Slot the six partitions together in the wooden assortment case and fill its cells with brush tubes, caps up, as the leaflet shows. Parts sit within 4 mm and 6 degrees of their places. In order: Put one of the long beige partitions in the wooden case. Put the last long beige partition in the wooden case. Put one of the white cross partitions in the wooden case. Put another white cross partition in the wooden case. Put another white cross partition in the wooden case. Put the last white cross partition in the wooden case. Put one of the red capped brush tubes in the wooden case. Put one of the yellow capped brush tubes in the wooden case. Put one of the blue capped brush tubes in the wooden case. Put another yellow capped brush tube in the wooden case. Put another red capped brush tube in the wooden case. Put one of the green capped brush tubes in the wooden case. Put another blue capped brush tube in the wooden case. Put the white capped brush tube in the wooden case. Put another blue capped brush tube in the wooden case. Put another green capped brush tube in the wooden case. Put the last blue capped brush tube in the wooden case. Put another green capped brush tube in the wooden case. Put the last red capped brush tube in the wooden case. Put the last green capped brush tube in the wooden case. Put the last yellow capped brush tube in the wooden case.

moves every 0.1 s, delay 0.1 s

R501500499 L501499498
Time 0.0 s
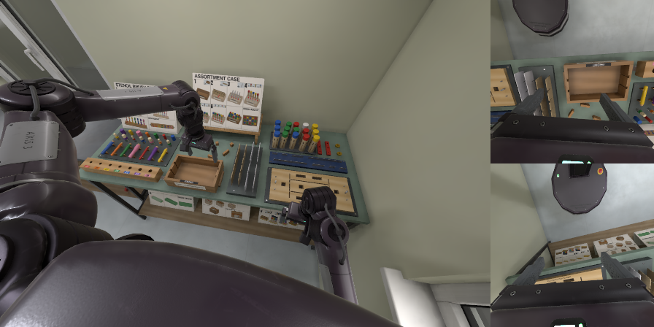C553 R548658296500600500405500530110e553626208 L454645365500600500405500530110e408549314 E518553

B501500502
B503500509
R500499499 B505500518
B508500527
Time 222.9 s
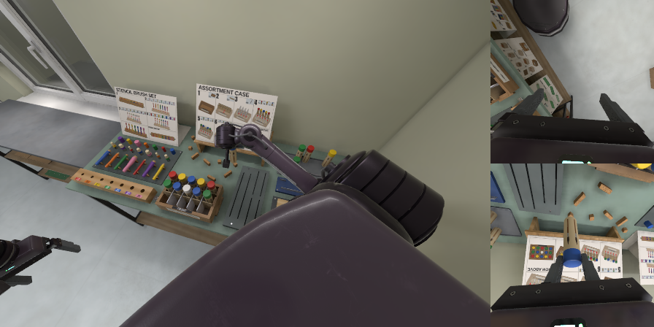C554 R484643375498582557400500497035e559617301 L362645260500600500425500434110e381548194 E459554

R452500481500492500500
R449499478500493500500
R449499477500492500500
R450499476500491501500
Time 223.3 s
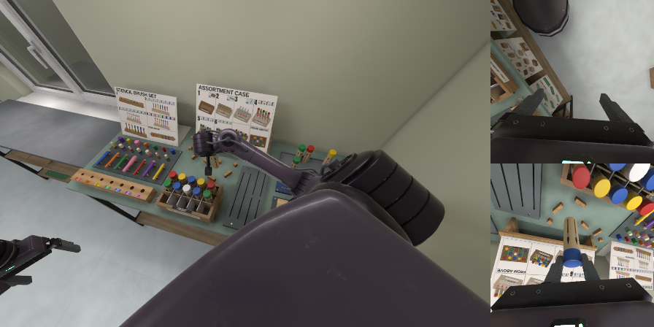C554 R459643365490582556402501482035e547615309 L362645260500600500425500434110e381548194 E459554

R451500474499490501500
R452500473499490501500e465492510
R452499473500490501500e464490511
R452499473500490500500
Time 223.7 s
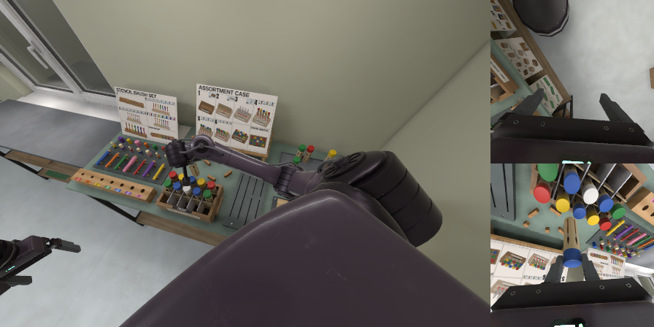C554 R436643354481582554406500467035e533612313 L362645260500600500425500434110e381548194 E459554

R453500471500490500500
R454500470500490501500
R456500470500490501500
R462499474500493500500
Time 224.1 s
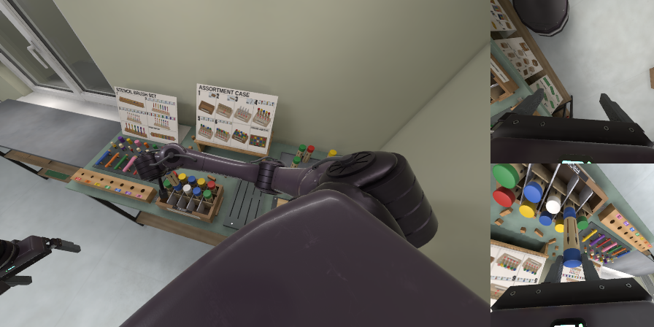C554 R415644341474582550412500453035e518608313 L362645260500600500425500434110e382548194 E459554

R470499479500496500500
R481499485
R491499492499499501500
R498499497
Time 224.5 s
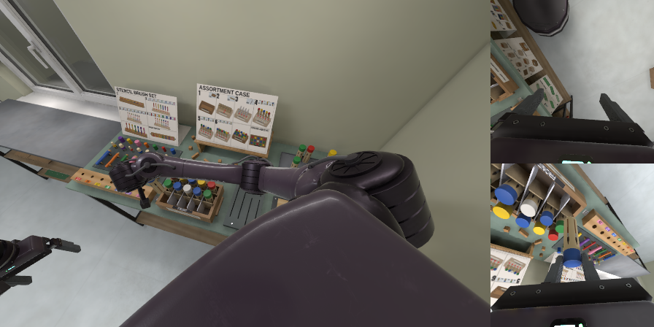C554 R406644334472582549413500450035e510605312 L362645260500600500425500434110e382548194 E459554

hold
hold
hold
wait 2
R502498500
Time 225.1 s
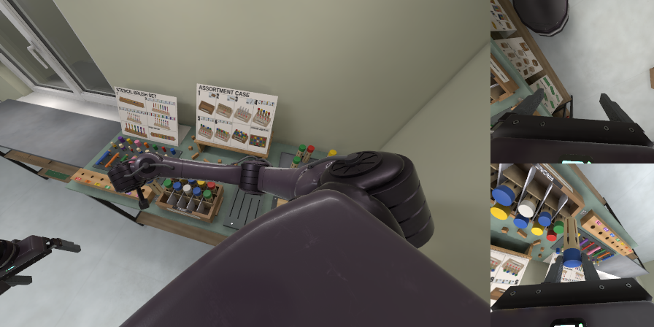C554 R405644334471583549413500450035e510605312 L362645260500600500425500434110e382548194 E459554

R503498501
hold
hold
hold
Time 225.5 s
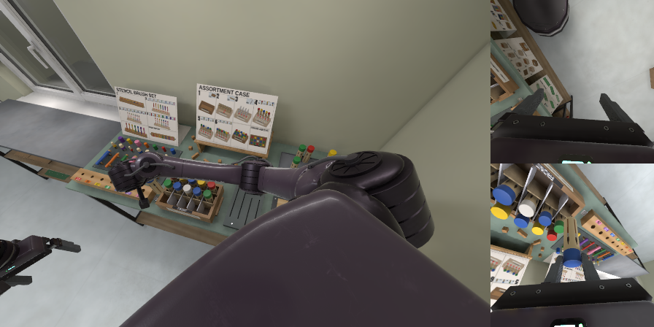C554 R405644334471583549413500450035e510605312 L362645260500600500425500434110e382548194 E459554

R502507499501500500500
R503516499
R503529500501500500500
R502540500
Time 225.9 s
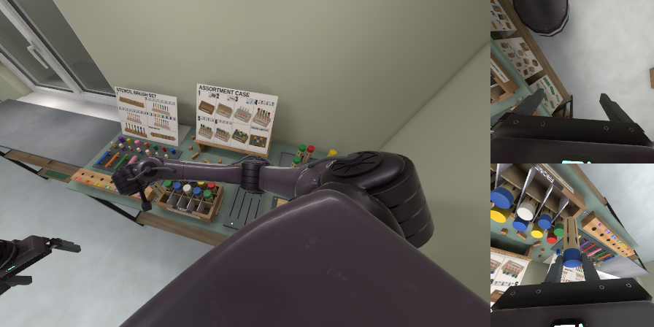C554 R406651334472582550413501450035e510605313 L362645260500600500425500434110e382548194 E459554

R502546500e494494503
R502547500
R502542500
R502533499
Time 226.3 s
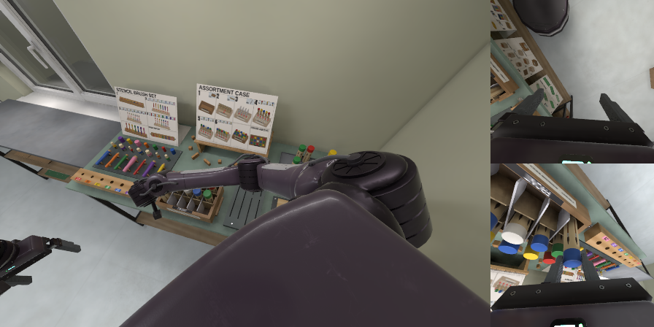C554 R406672334472582550413501450035e508603313 L362645260500600500425500434110e382548194 E459554

R502520499
R502511499
hold
R502500499
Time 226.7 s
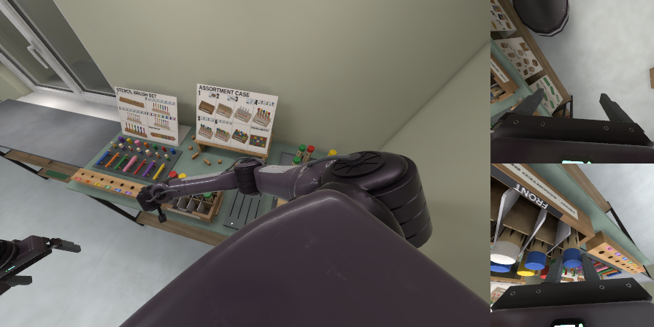C554 R406678334472582550413500450035e507604311 L362645260500600500425500434110e382548194 E459554

hold
hold
R502500500500500500510
R502500500500500500507
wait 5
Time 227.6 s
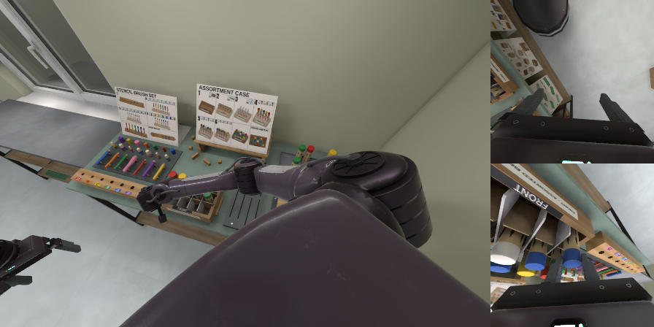C554 R406678334471582550413500450035e507604311 L362645260500600500425500434110e382548194 E459554

hold
hold
hold
R502490499
R502481500
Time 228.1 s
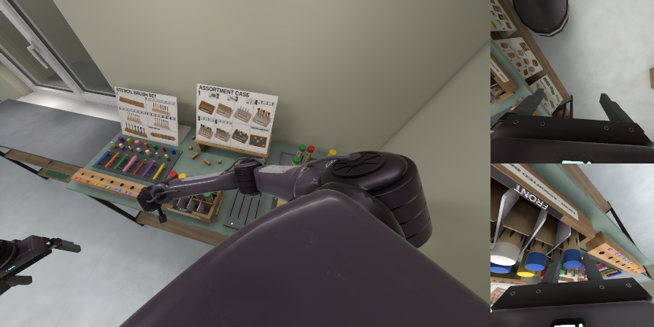C554 R406678334472582550413501450042e508604312 L362645260500600500425500434110e382548194 E459554

R505476501
R510475502
R525479505
R540486510500501500500e535505514
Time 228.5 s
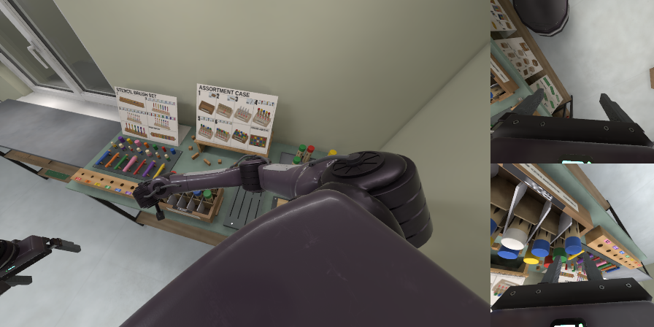C554 R409668335471582550414500450042e515605315 L362645260500600500425500434110e382548194 E459554

R550493513500504500500e541505512
R554497514500507500500e542506507
R556500513500510500500e541506503
R556500513500514500500e538505499
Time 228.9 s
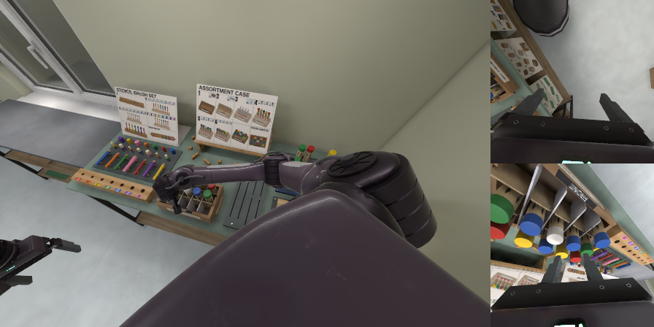C554 R430665340475582552410500456042e535608319 L362645260500600500425500434110e381548194 E459554

R556500513500517500500e535505495
R556500514500518500500e534504493
R557501514500519500500e534503490
R557500514500519500500e533502488
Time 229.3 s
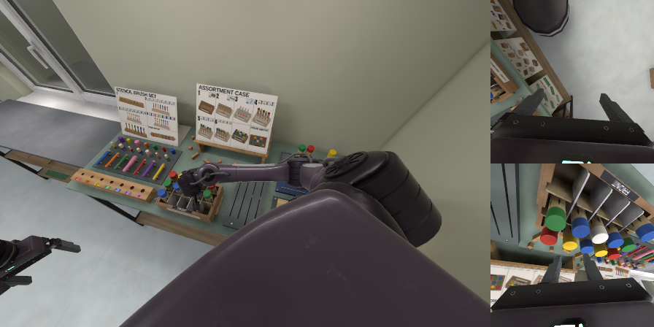C554 R454665347488582556402500480042e552609317 L362645260500600500425500434110e381548194 E459554

R557500513500518499500e531501487
R557500513500518500500e530501486
R556500513500519500500e529500484
R556500514500519499500e527500482
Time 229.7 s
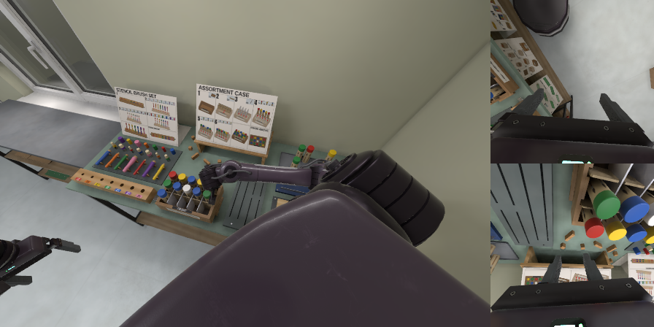C554 R479665353504582557400500508042e567609310 L362645260500600500425500434110e381548194 E459554

R556500514500518500500e525499481
R555500514500518500500e522499480
R555500515500519500500e519500480
R554500516500518500500
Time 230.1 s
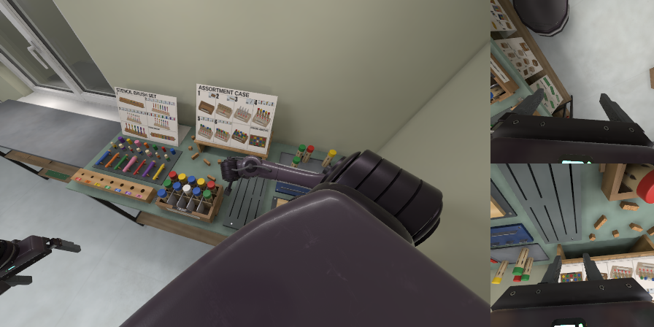C554 R503666359520583553407500536042e578609300 L362645260500600500425500434110e381548194 E459554

R553499517500518499500
R552499517500518499500
R552500519500518500500
R552500520500518500500
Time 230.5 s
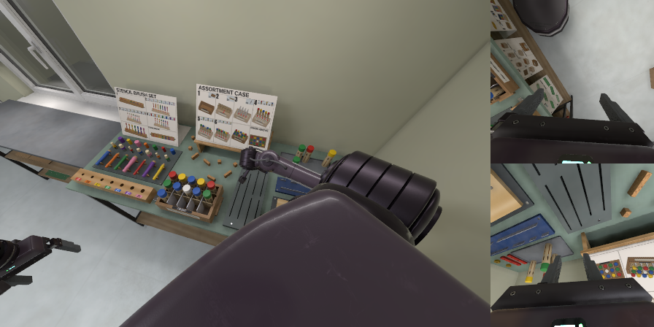C554 R527665368534583545420500561042e582610291 L362645260500600500425500434110e381548194 E459554

R551500521500519499500
R549499523501519499500
R547499525501518500500
R547499527500517500500
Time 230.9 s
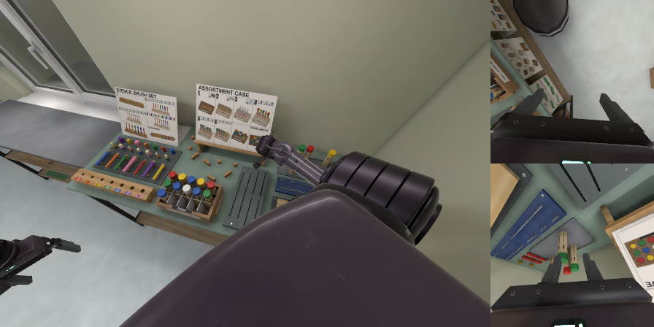C554 R549666378546582533441500581042e579612289 L362645261500600500425500434110e381548194 E459554

R545499529500516500500
R542499531500514500500
R540499534501510500500
R537500536501507500500
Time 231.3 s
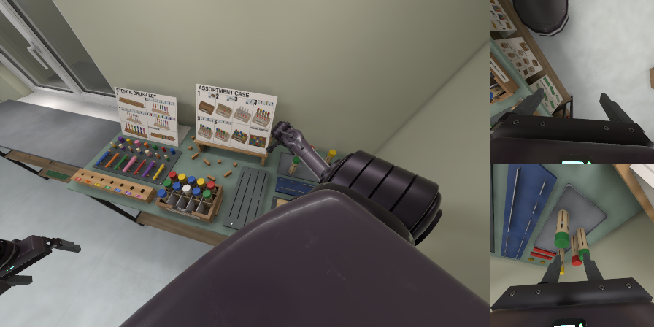C554 R566666389551583522460501591042e576613295 L362645260500600500425500434110e381548194 E459554

R530504532
R522508525
R512509513e498491517
R504507504
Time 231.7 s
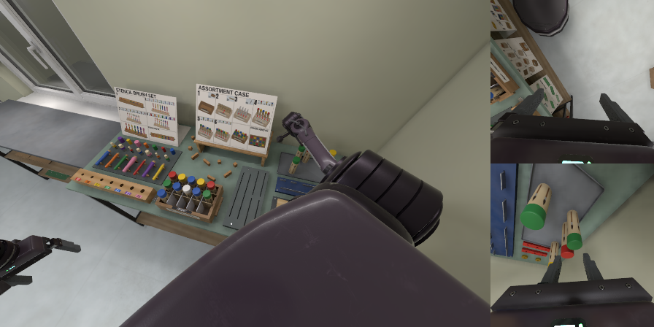C554 R580668403553583519466500594042e573609305 L362645260500600500425500434110e381548194 E459554

hold
R499499499
hold
hold
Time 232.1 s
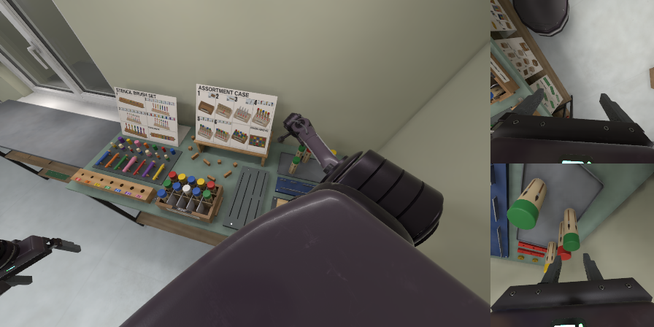C554 R581670405553583520465500594042e573607308 L362645260500600500425500434110e381548194 E459554

hold
hold
R499499498
hold
hold
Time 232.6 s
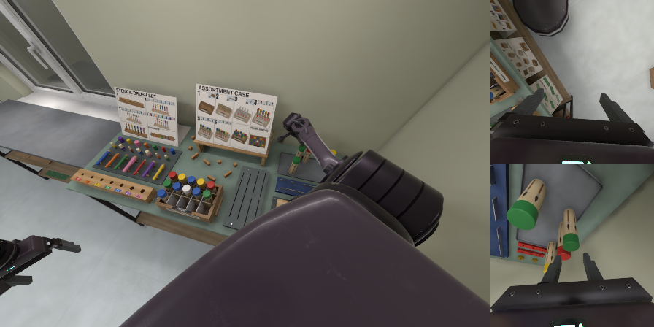C554 R581671405553583520465500594042e573608307 L362645260500600500425500434110e381548194 E459554

hold
R500505498
R500512498
R499517498500501499500
R499518498
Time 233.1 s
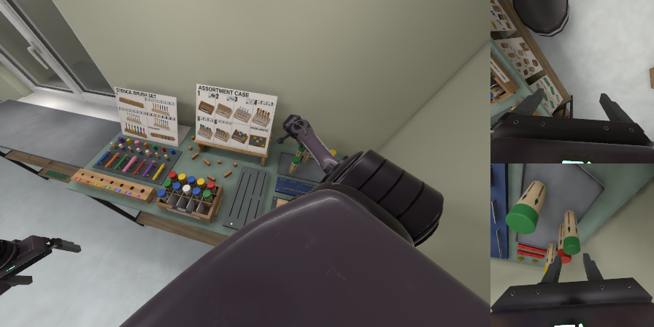C554 R581674404553583519466500594042e572607308 L362645260500600500425500434110e381548194 E459554

R499513499
R500507498
hold
hold
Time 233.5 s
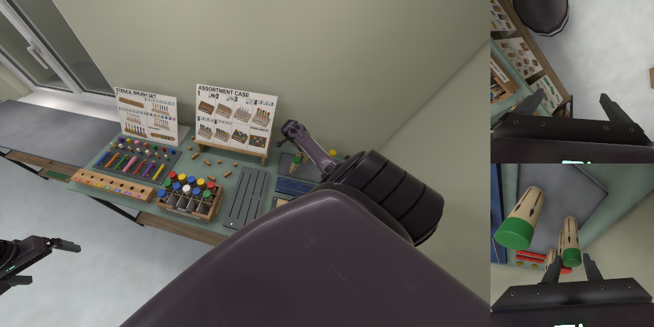C554 R580680404554582519466500594042e571607309 L362645260500600500425500434110e381548194 E459554

R500499499500500500489
hold
hold
hold
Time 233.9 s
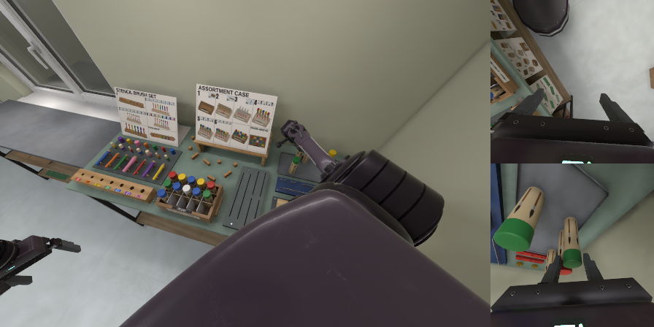C554 R580680404554582519466501594042e571607309 L362645260500600500425500434110e381548194 E459554

hold
hold
hold
hold
R500490498
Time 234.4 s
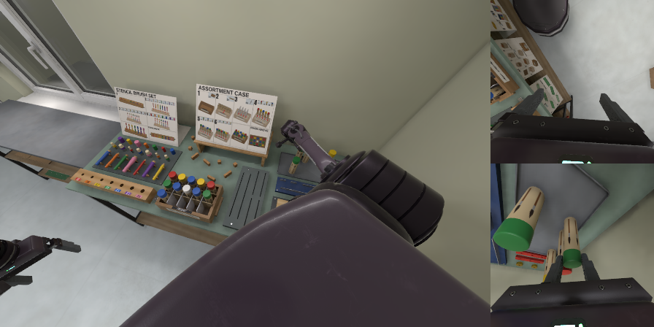C554 R580680404554582519466501594035e571607309 L362645260500600500425500434110e381548194 E459554

R500480498
R500468499
R500458498
R500450498
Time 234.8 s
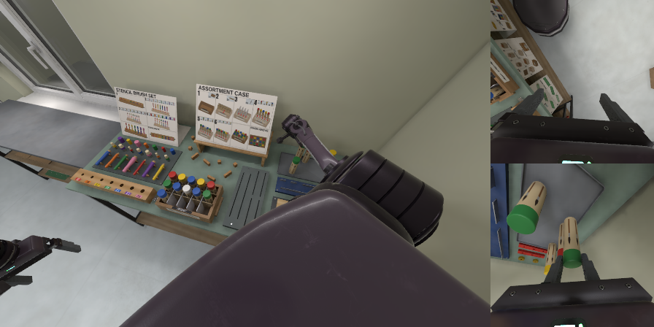C554 R580669404553582519466500594035e572608307 L362645260500600500425500434110e381548194 E459554

R500449498
R496454497
R488462495500500500500
R474473489500499500500
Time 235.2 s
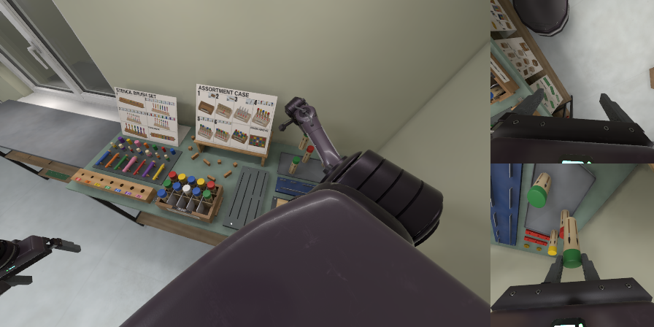C554 R578647403553582519466500594035e573609306 L361645260500600500425500434110e381548194 E459554

R460483484500498500500
R453491481500494500500
R451497481500490500500e488510494
R451499481500486500500
